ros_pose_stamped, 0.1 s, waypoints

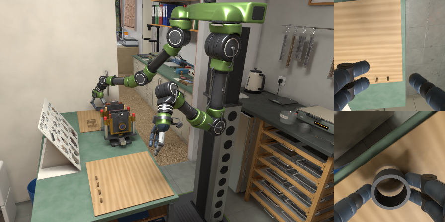R 524 -697 905, -1 0 -100, -87 50 1, 39, tips 0 -28 145, 12 27 147, -12 28 147. L 426 327 1105, 27 1 -96, 18 98 6, 50, tips 0 34 146, 12 -33 147, -12 -33 147. Base. Camera 720 1102 1605, -37 -85 -38, -92 38 4
right_pose: {position: {x: 0.5236, y: -0.6970, z: 0.9045}, orientation: {x: 0.501, y: -0.865, z: -0.004, w: 0.005}}
right_gripper: {position: 0.0386}
right_thumb: {thumb_x: 0.0000, thumb_y: -0.0279, thumb_z: 0.1448}
right_index: {index_x: 0.0115, index_y: 0.0274, index_z: 0.1465}
right_middle: {middle_x: -0.0115, middle_y: 0.0281, middle_z: 0.1466}
left_pose: {position: {x: 0.4261, y: 0.3274, z: 1.1053}, orientation: {x: 0.092, y: 0.987, z: 0.016, w: 0.134}}
left_gripper: {position: 0.0495}
left_thumb: {thumb_x: 0.0000, thumb_y: 0.0336, thumb_z: 0.1456}
left_index: {index_x: 0.0115, index_y: -0.0332, index_z: 0.1468}
left_middle: {middle_x: -0.0115, middle_y: -0.0329, middle_z: 0.1467}
base: {forward: 0.0000, left: 0.0000, turn_left: 0.000}

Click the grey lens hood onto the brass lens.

right_pose: {position: {x: 0.5206, y: -0.6952, z: 0.9295}, orientation: {x: 0.502, y: -0.865, z: -0.007, w: 0.006}}
right_gripper: {position: 0.0237}
right_thumb: {thumb_x: 0.0000, thumb_y: -0.0149, thumb_z: 0.1413}
right_index: {index_x: 0.0115, index_y: 0.0175, index_z: 0.1445}
right_middle: {middle_x: -0.0115, middle_y: 0.0162, middle_z: 0.1438}
left_pose: {position: {x: 0.4263, y: 0.3277, z: 1.1053}, orientation: {x: 0.092, y: 0.987, z: 0.016, w: 0.134}}
left_gripper: {position: 0.0501}
left_index: {index_x: 0.0115, index_y: -0.0330, index_z: 0.1471}
left_middle: {middle_x: -0.0115, middle_y: -0.0332, middle_z: 0.1471}
base: {forward: 0.0002, left: -0.0002, turn_left: 0.000}
